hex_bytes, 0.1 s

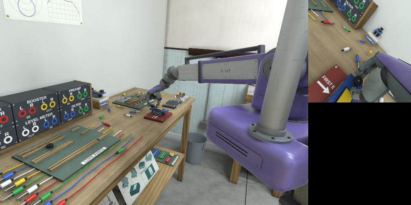R 14 398 1130, 2 100 0, -96 1 29, 30, tips 16 25 122, 24 70 123, 6 70 123, -8 31 78, -19 32 70. Base. Camera 466, 2 32 95, 100 -5 0

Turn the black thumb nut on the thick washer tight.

7FC8048028007F6560AC2800800800800800800800800800800800800800800800800800800
